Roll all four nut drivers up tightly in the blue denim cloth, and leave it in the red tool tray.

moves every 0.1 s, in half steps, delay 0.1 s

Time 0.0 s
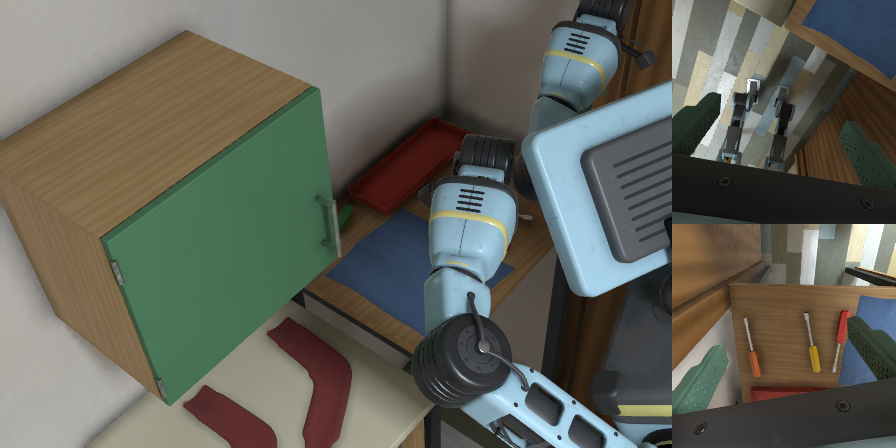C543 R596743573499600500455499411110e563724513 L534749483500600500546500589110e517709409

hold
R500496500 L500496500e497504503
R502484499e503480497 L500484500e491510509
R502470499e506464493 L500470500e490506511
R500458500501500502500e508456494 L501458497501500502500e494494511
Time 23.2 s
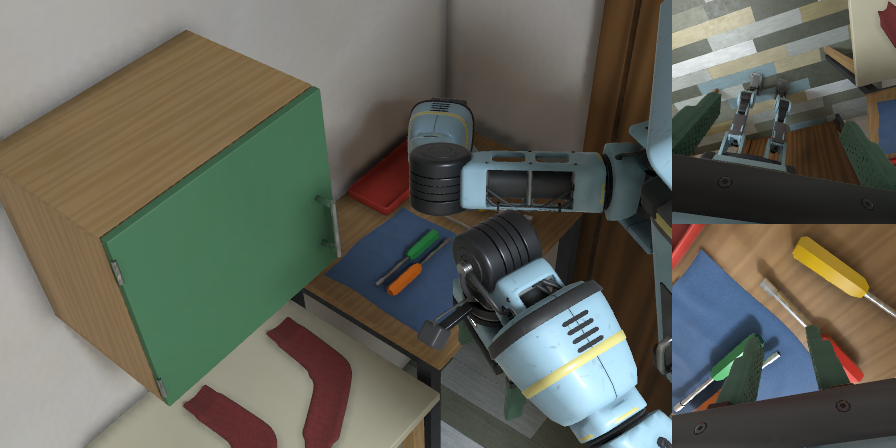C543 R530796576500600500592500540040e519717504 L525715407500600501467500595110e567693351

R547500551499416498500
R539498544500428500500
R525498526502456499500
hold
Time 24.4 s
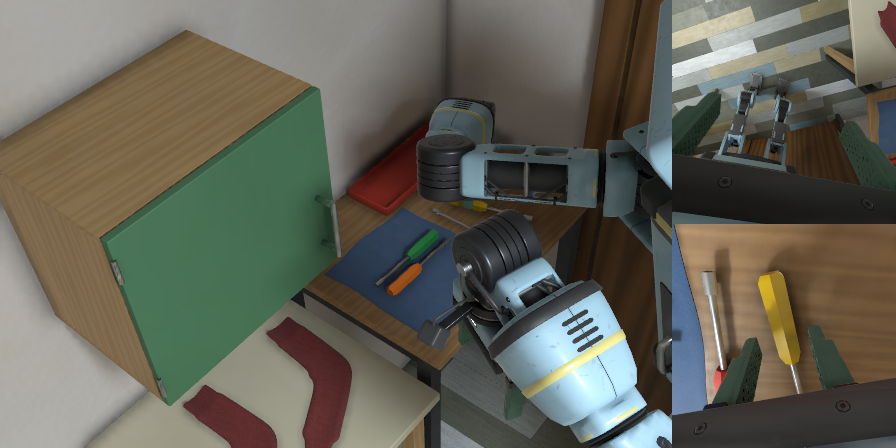C543 R543808588500600500544500590044e523726518 L525715407500600501467500595110e567693351

R502514499
hold
hold
hold
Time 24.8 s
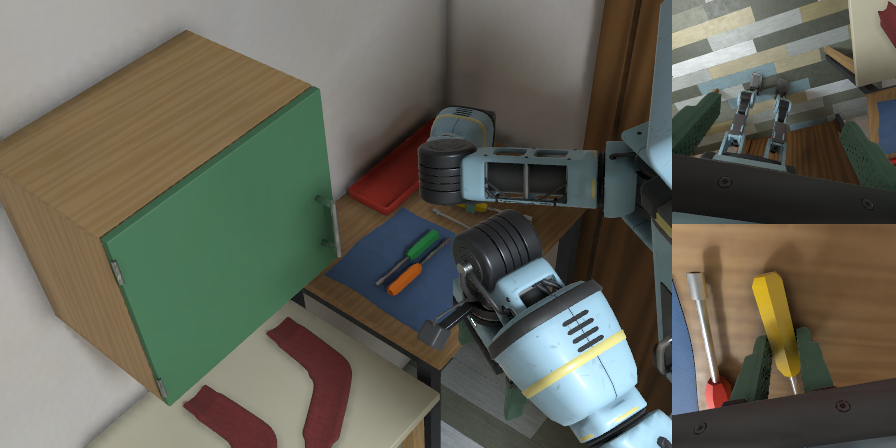C543 R543812588500600500544500590024e524728519 L525715407500600501467500595110e567693351

R500502500
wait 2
R500498500
R500480500
R497456497500502500500
R491436484500518500500
R483432468501538502500
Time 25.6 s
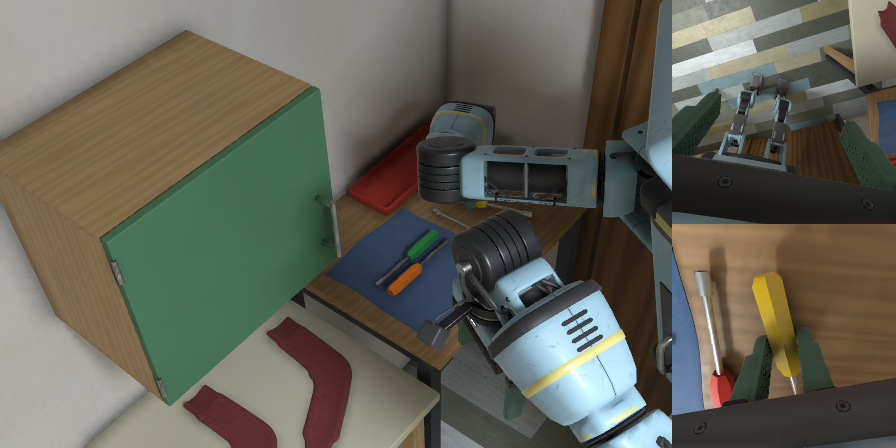C543 R543808588500600500544500590024e523725518 L525715407500600500467500595110e567693351

R475456450501564502500
R467484436500582500500
R463498429500590500500
R463502429501592502500
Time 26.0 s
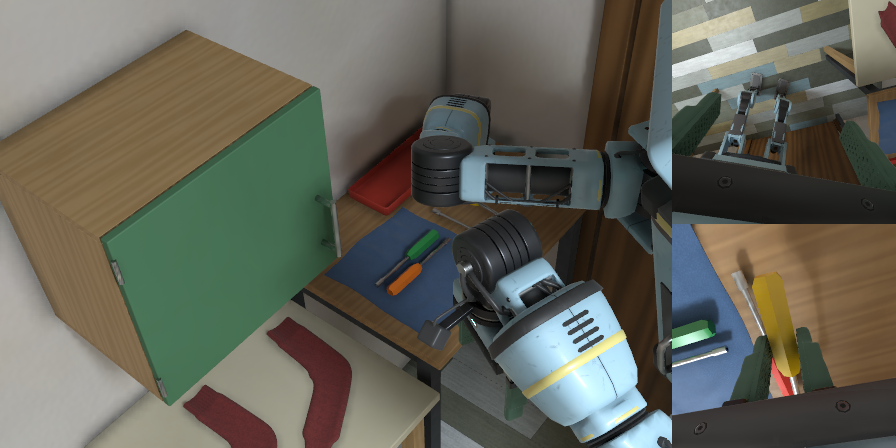C543 R538798577500600501579500561024e520717507 L525715407500600501467500595110e567693351

R465502428501594502500
R465500428499594503500
R463500429501592502500
R463504429500590500500
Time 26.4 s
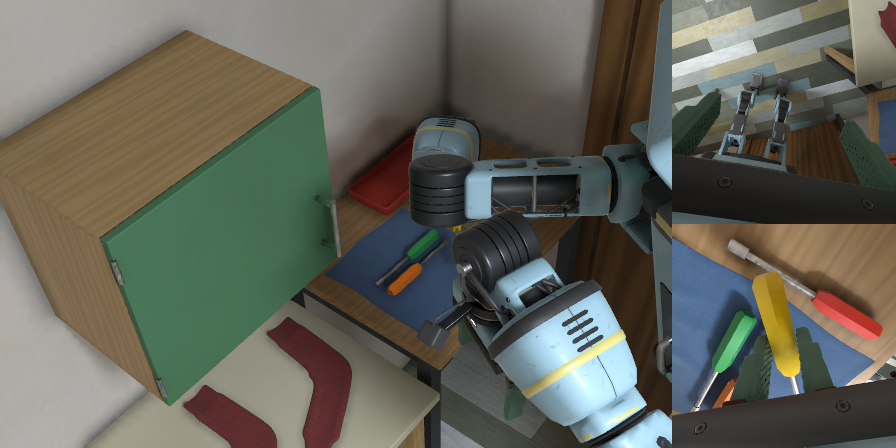C543 R530798562500600501600500495024e518714491 L525715407500600500467500595110e567693351

R469516435498584501500
R473530446499572503500
R483544468500544500500
R494550487500516500500
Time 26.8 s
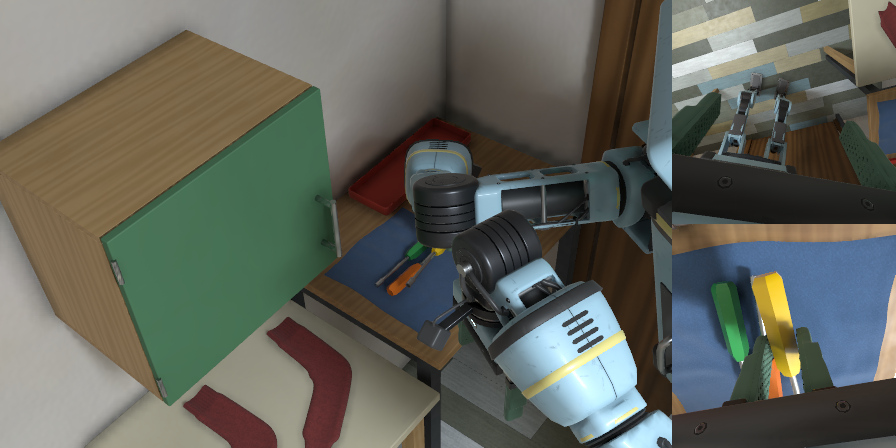C543 R523801547500600500578500438024e520712478 L525715407500600501467500595110e567693351

R499544498
R501530502
R500516500500500500500
R500506500
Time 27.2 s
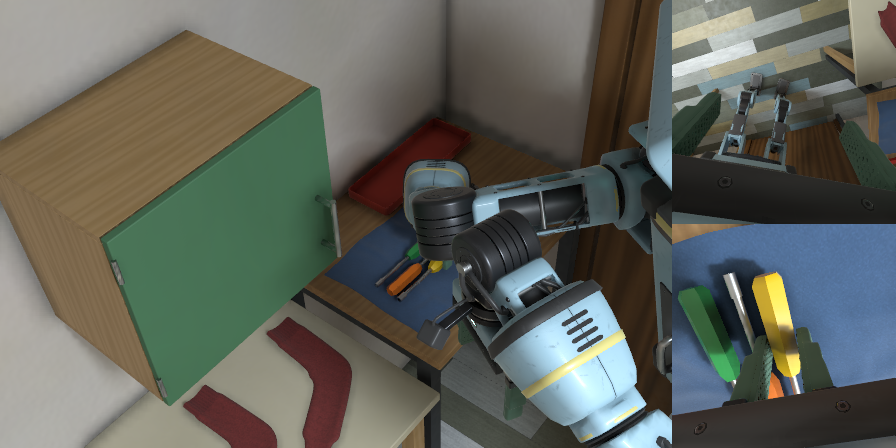C543 R522811546500600500574500432024e519718479 L525715407500600501467500595110e567693351

R500502500
hold
hold
R500500500500500500510
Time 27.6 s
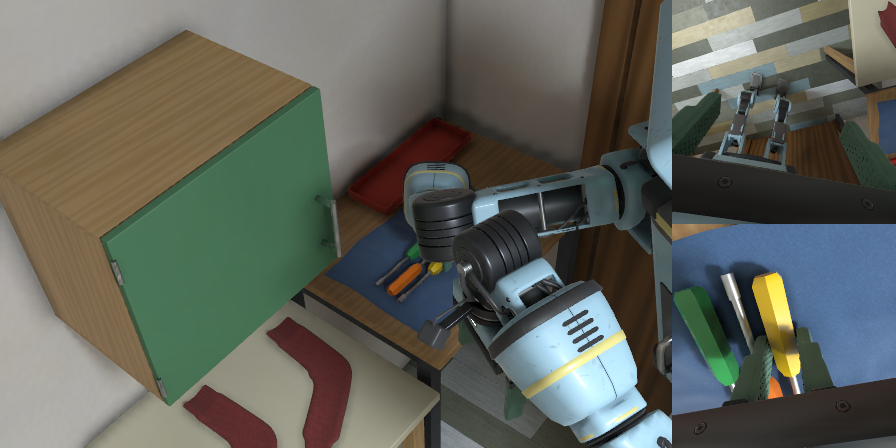C543 R522812546500600500574500432024e520719479 L525715407500600501467500595110e567693351

R500500500500500500507
hold
hold
hold
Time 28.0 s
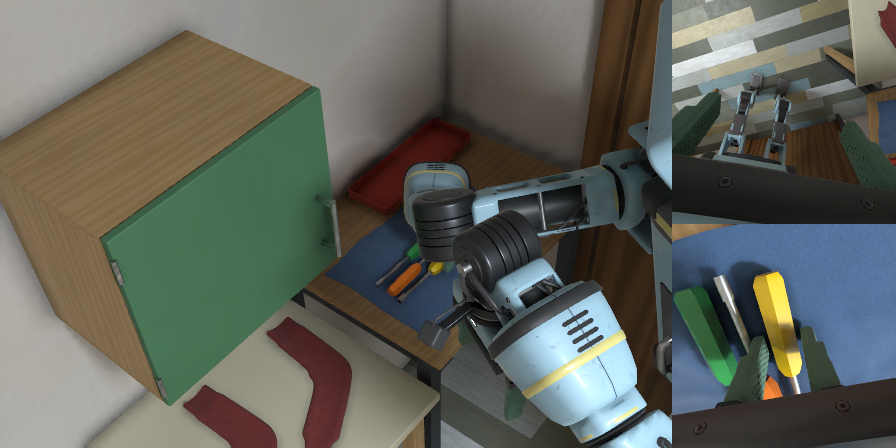C543 R522812546500600500574500432031e519719479 L525715407500600501467500595110e567693351

hold
R500494500
R500472500
R501446502500498500500
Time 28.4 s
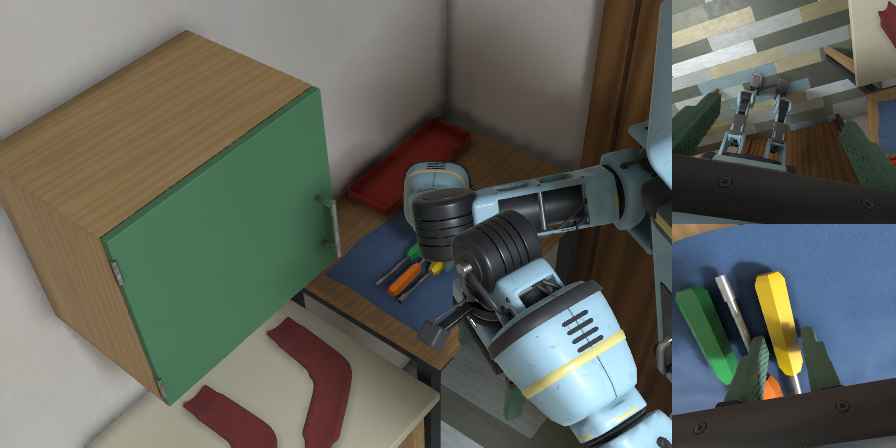C543 R522810546500600500574500432031e519719479 L525715407500600501467500595110e567693351

R510432508500478500500
R522432519499456498505e501458506
R531458530499432498500e497476523
R539486537499416498503e494498536
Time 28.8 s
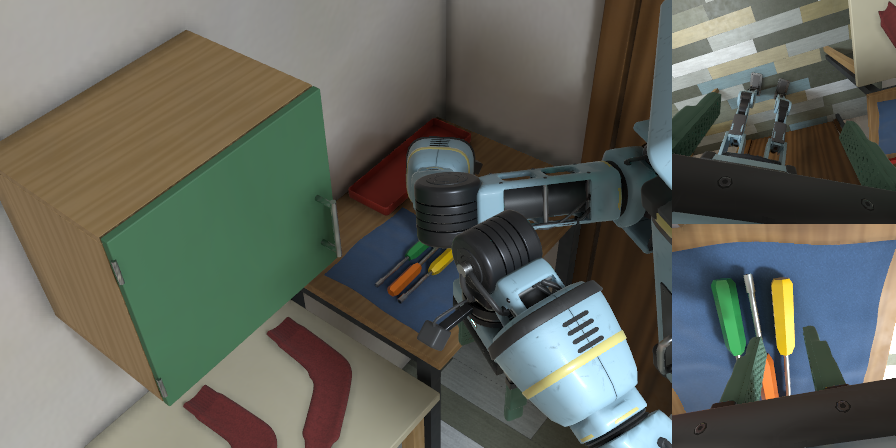C543 R525796549500600500587500451036e520710478 L525715407500600501467500595110e567693351

R544500539499410498500
R542500540499408498503
R542498540499408498500
R544498539499408498500
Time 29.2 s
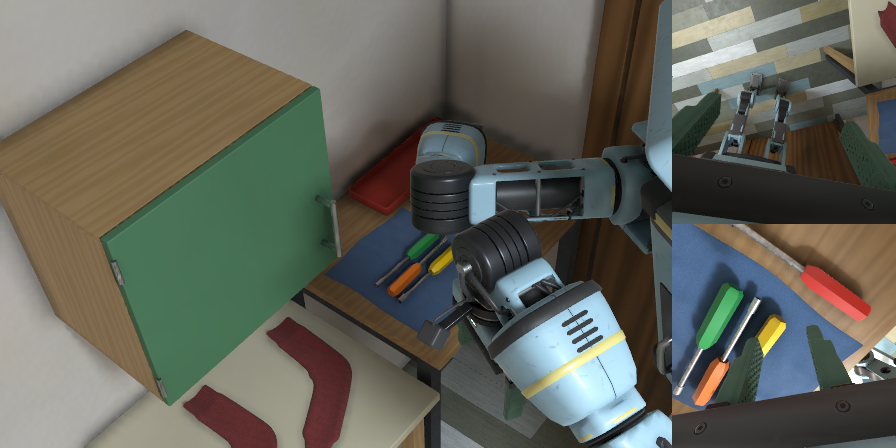C543 R535796557500600500598500517042e519712486 L525715407500600501467500595110e567693351

R544500539499410498500
R540500535499418498500
R523500522500448500500
R508500507500482500503
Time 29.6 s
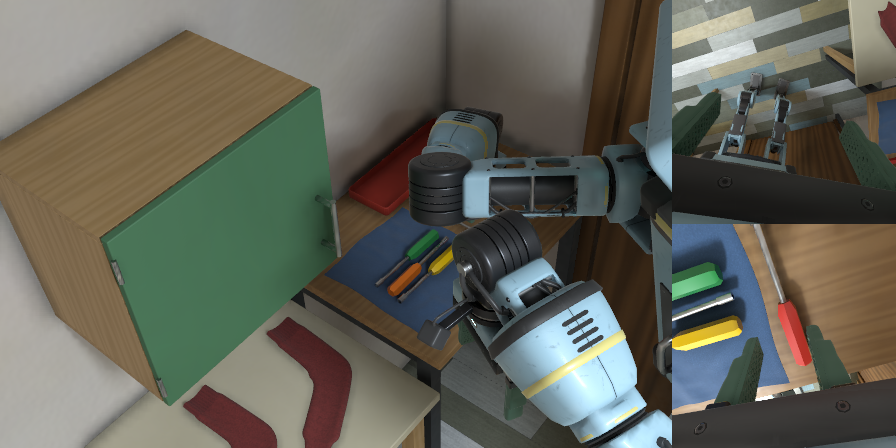C543 R543796565500600500570500572042e518716496 L525715407500600501467500595110e567693351

hold
R499500498500500500500
hold
hold
R503530497500498500500
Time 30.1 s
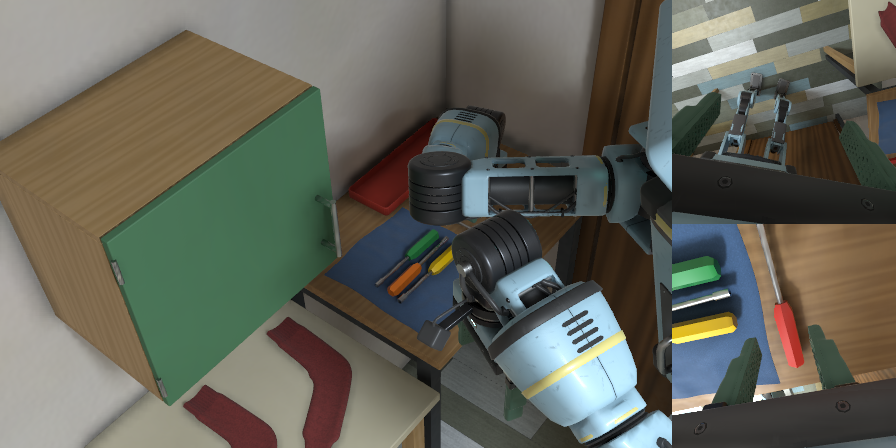C543 R544796565500600500567500574045e518716497 L525715407500600501467500595110e567693351

R506558495
R506562495500498500500e502530510
R503552497e502524510
R502540499e503520507
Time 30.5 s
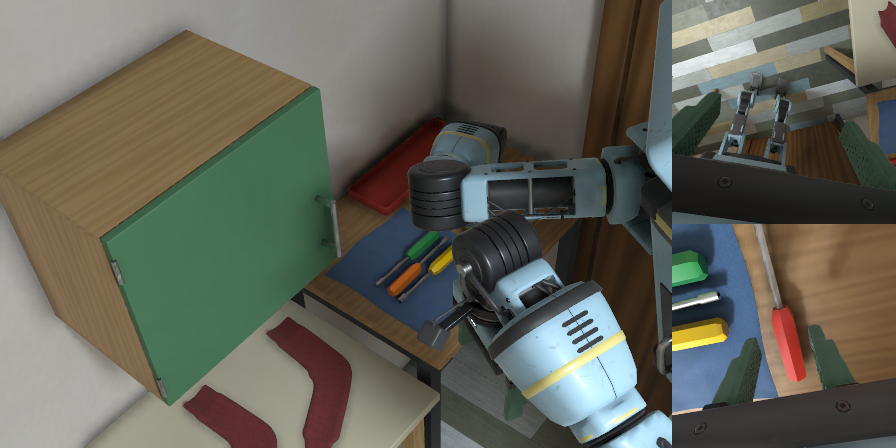C543 R544806565500600500566500575045e519721498 L525715407500600501467500595110e567693351

R502528499500500500470
R500514500
R500506500
hold
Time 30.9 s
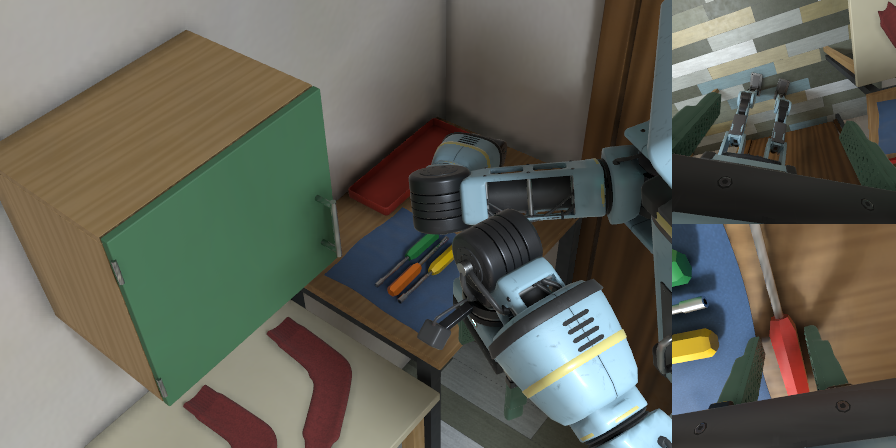C543 R545812564500600500566500575031e519725499 L525715407500600501467500595110e567693351

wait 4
R500502500
hold
R500498500
R500482500
R497460499500502500500
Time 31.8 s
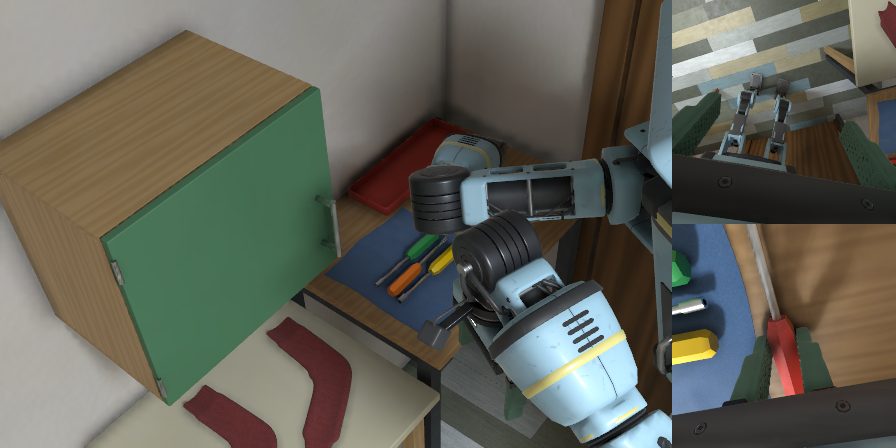C543 R545812564500600500566500575024e519725499 L525715407500600501467500595110e567693351

R487440495500512500500
R472434491500526500500
R448454486500548500500
R427480480501568502500
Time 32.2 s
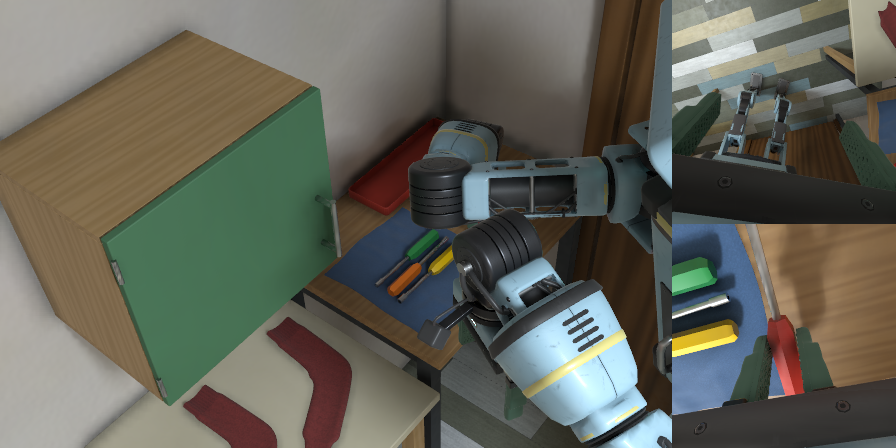C543 R542801563500600500573500568024e518717496 L525715407500600500467500595110e567693351

R417496476501576502500
R416500474501578502500
R416502474501578502500
R416502474501578502500
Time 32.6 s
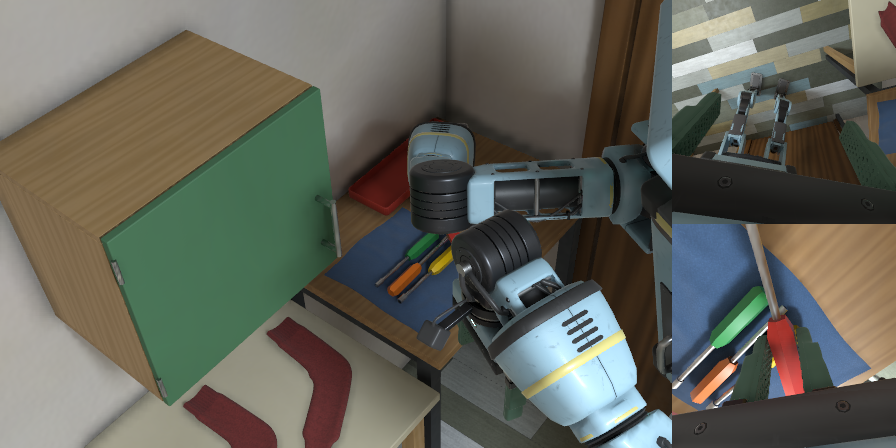C543 R525798559500600500598500521024e519713488 L525715407500600500467500595110e567693351

R416502474501580502500
R417500476499580503500
R421506476499574503500
R436524480500562500500
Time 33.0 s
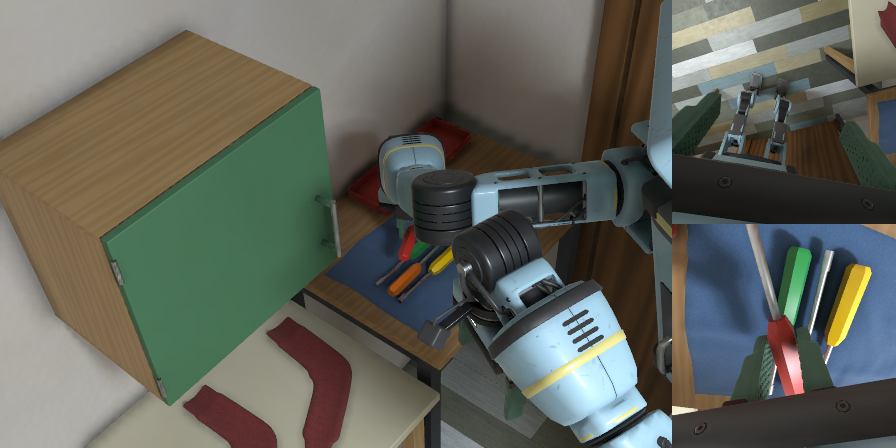C543 R506798553500600500592500462024e519714483 L525715407500600501467500595110e567693351

R454540486500546500500
R475546494499526503500
R493544499
R500536500
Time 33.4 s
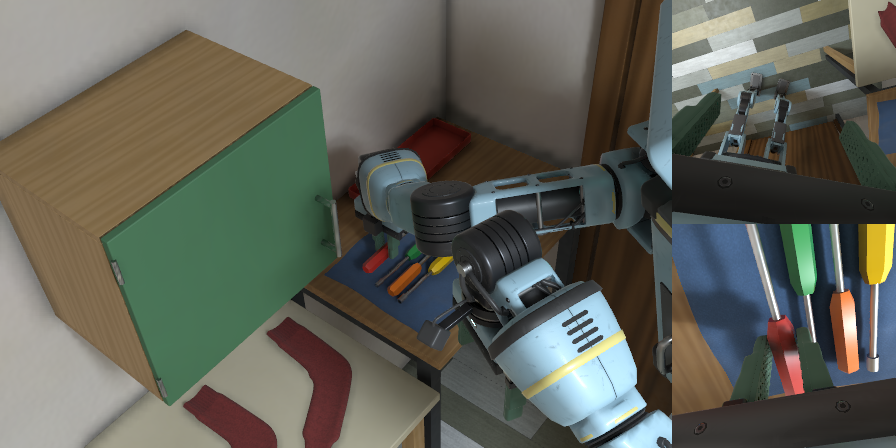C543 R496805550500600500574500433024e519720483 L525715407500600501467500595110e567693351

R500526500
R502514499
R502506499
hold
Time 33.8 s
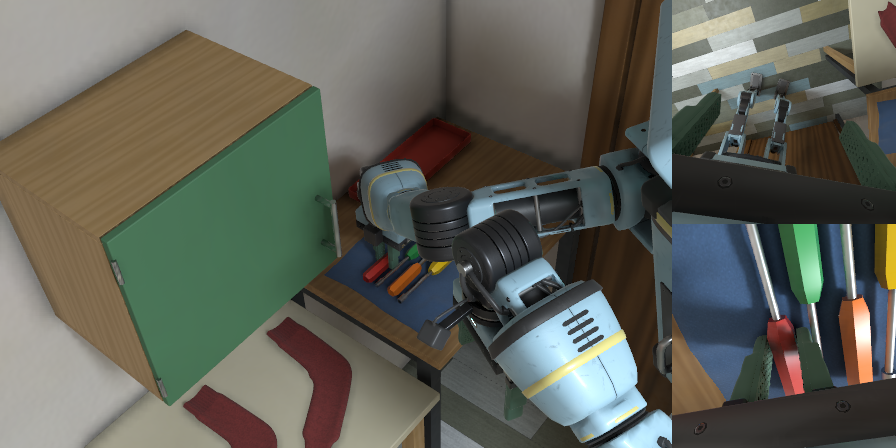C543 R496811550500600500574500432024e519724484 L525715407500600501467500595110e567693351

hold
R500502500502500499510
R500502500502500499507
hold
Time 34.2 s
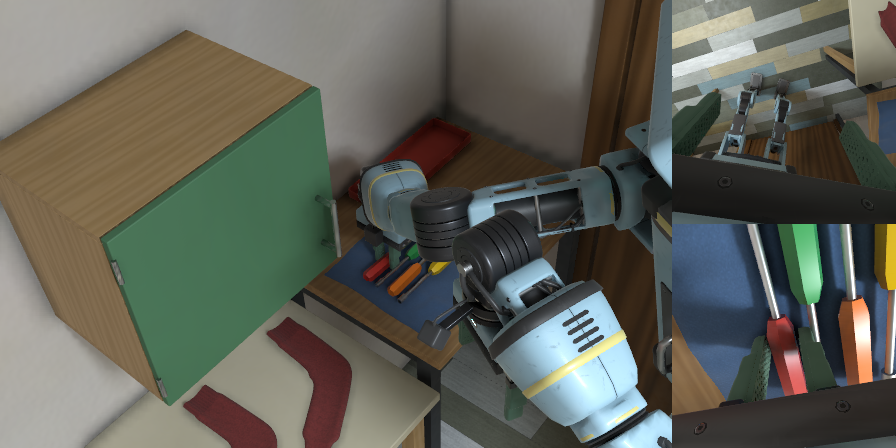C543 R496812550500600500573500432034e519724484 L525715407500600501467500595110e567693351

hold
hold
hold
R498492501
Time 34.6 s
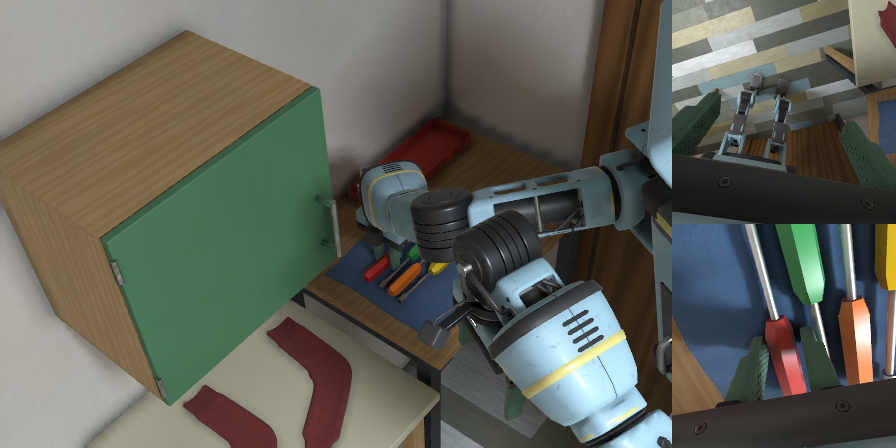C543 R496812550500600500574500432031e519724484 L525715407500600501467500595110e567693351

R498468501
R492452512
R480464542
R470486569499502498497
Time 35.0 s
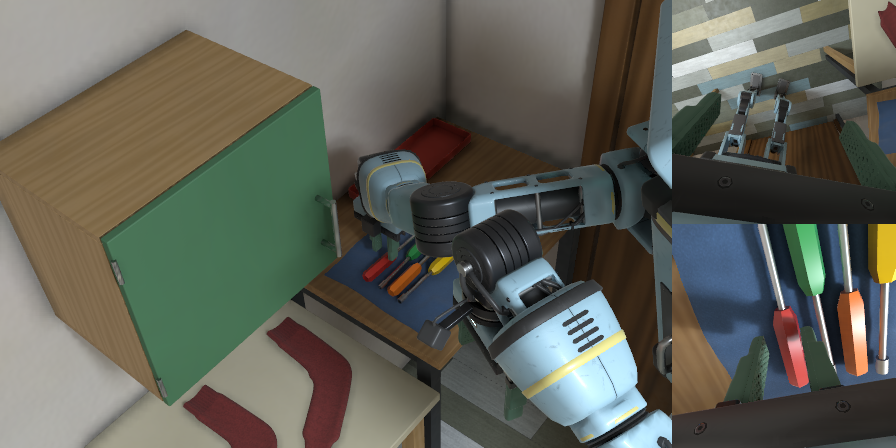C543 R494805552500600501574501432031e519721484 L525715407500600501467500595110e567693351

R469508573
R472522559
R484536533499500503500
R495542513
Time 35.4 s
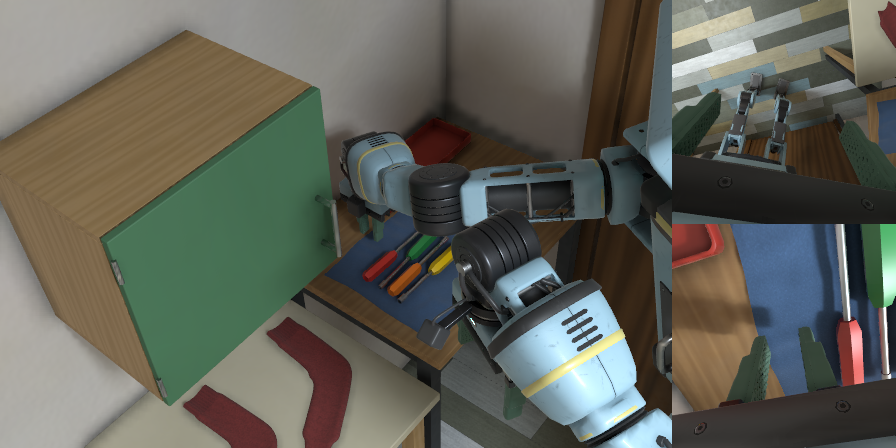C543 R488807566501600500573499432028e519725499 L525715407500600501467500595110e567693351

R499536503
R499526498
R500514500
R500510500
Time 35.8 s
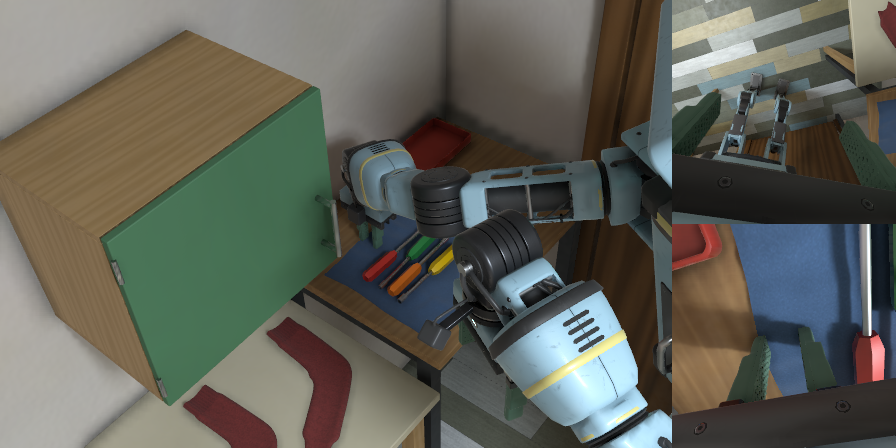C543 R488813567500600500573500432028e520730503 L526715407500600501467499595110e567693351

hold
hold
R503508497500500500494
R506506493
R509506491499500498494
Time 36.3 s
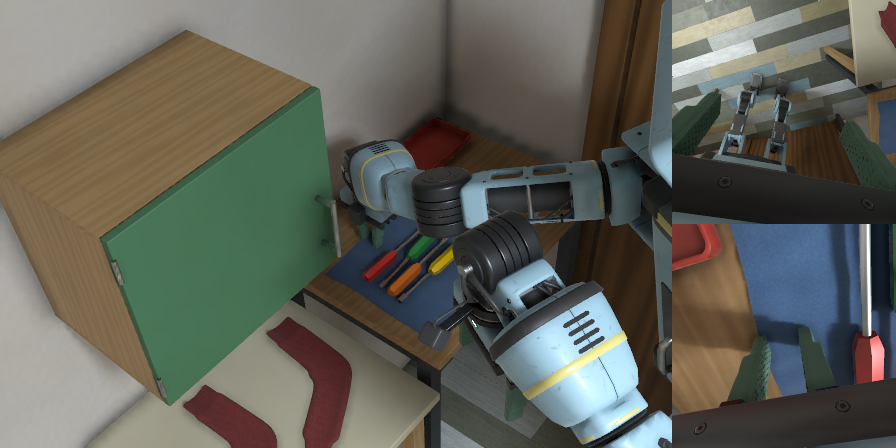C543 R488813567499600500573501432023e520730503 L525715407500600501467500595110e567693351

R509506491
R508506490499500498494
R508506490
R506506493500500500496
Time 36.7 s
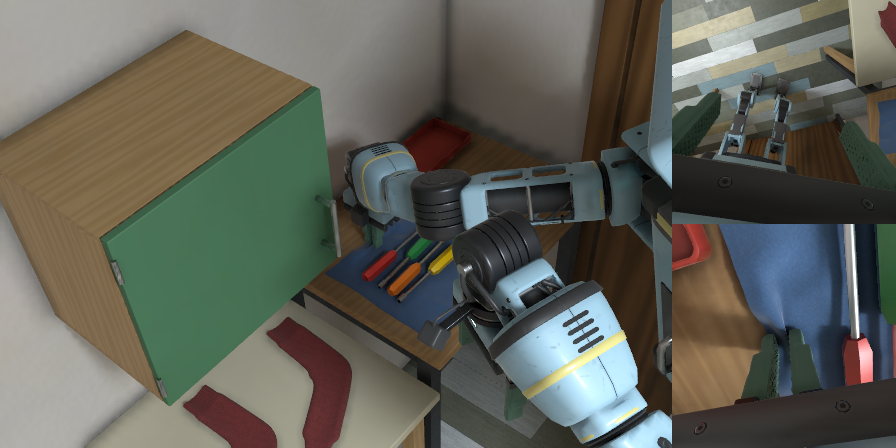C543 R490813565500600500573500432011e520729500 L525715407500600501467500595110e567693351

hold
R503504497499500498497
hold
R500502500
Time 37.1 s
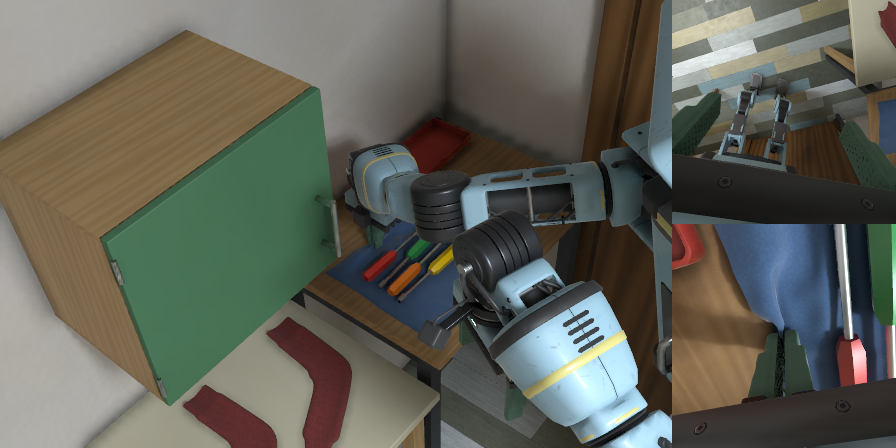C543 R490813564500600500573500431003e520729499 L525715407500600501467500595110e567693351

R500498500501500502500
R502488499506500508497
R503474497513500514500
R507456492516500517500
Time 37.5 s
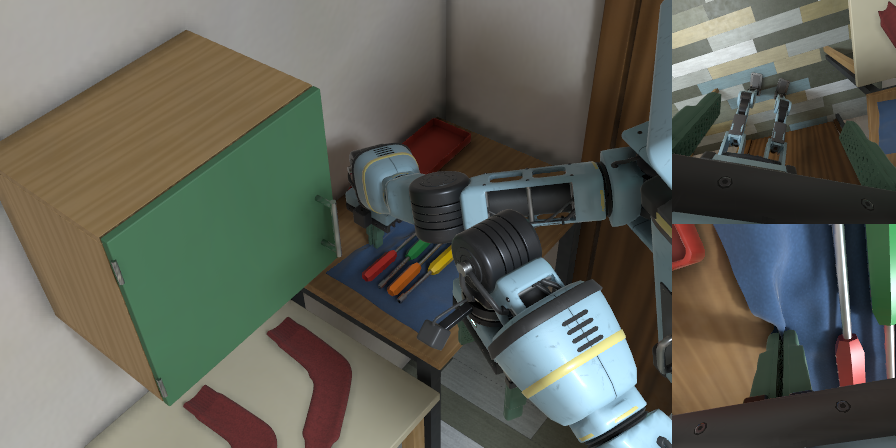C543 R490812565497600502573504431002e519727497 L525715407500600500467500595110e567693351

R514444487518500516504
R521444479518500516500
R530448473516500517500
R534456469516500517500
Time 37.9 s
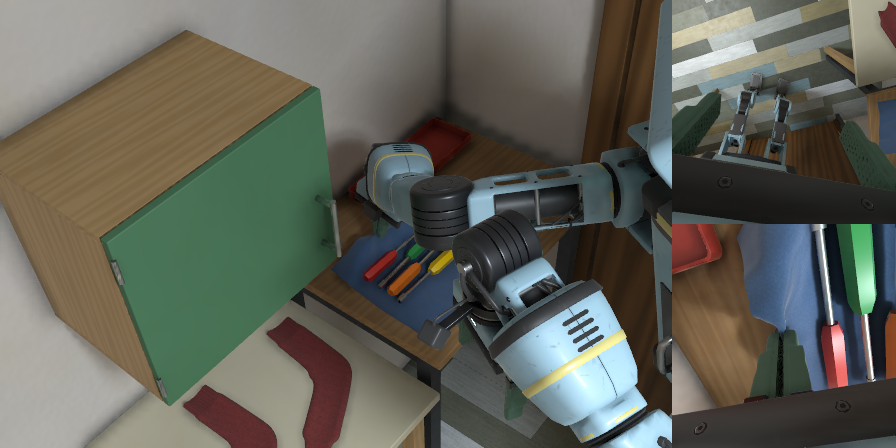C543 R493801561484598515571522433003e519718484 L525715407500600500467500595110e567693351

R539466465516500517500e514470430
R544480461516500517500
R546490457516500517500
R546506457516500517500
